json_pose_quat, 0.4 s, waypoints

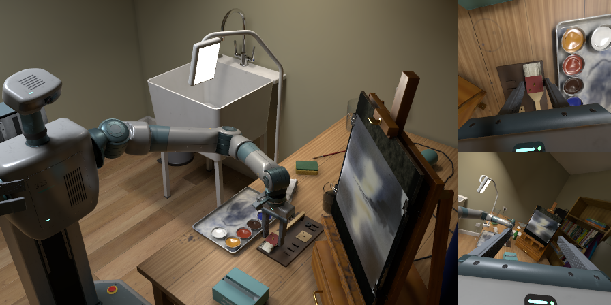R 459 -235 597, 42 91 -7, 87 -37 33, 128. L 590 483 34, 0 1 -100, -100 1 0, 55. Base. Camera 1231 -493 1147, -55 63 -54, 76 65 -1
{"right": {"position": [0.459, -0.235, 0.597], "rotation": [0.265, -0.541, -0.492, -0.628], "gripper": 0.128}, "left": {"position": [0.590, 0.483, 0.034], "rotation": [0.003, -0.703, 0.711, 0.001], "gripper": 0.055}, "base": [0.000, 0.000, 0.000]}

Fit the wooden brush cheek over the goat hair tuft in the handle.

{"right": {"rotation": [0.265, -0.541, -0.492, -0.629]}, "left": {"position": [0.602, 0.502, 0.066], "rotation": [0.000, -0.753, 0.658, -0.002]}}
